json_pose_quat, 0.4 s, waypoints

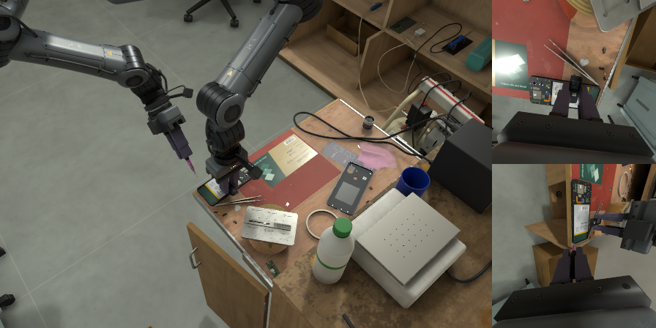R 432 -20 831, 63 28 -72, 58 46 68, 11. L 538 73 794, -1 0 -100, 41 -91 0, 20. Camera 1137 -33 1696, -58 15 -80, 26 97 -1
{"right": {"position": [0.432, -0.020, 0.831], "rotation": [0.233, 0.432, 0.822, 0.290], "gripper": 0.011}, "left": {"position": [0.538, 0.073, 0.794], "rotation": [0.001, 0.977, 0.211, -0.004], "gripper": 0.020}}

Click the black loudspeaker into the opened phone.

{"right": {"rotation": [0.230, 0.434, 0.822, 0.289], "gripper": 0.000}, "left": {"position": [0.530, 0.018, 0.784], "rotation": [0.001, 0.977, 0.215, -0.003], "gripper": 0.018}}
